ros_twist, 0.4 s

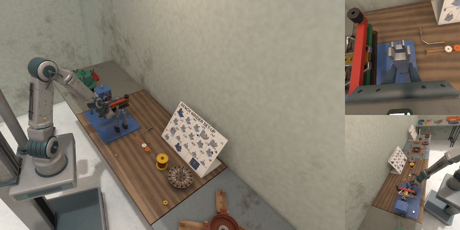R 449 262 976, 51 23 -83, 32 -94 -6, 31. Base. Camera 366 -853 2033, 30 67 -68, 94 -33 9

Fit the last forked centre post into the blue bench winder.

twist: {linear: {x: 0.002, y: -0.001, z: -0.016}, angular: {x: 0.01, y: -0.02, z: 0.00}}
gripper: {position: 0.021}
cmd_vel: {linear: {x: 0.000, y: 0.000}, angular: {z: 0.000}}
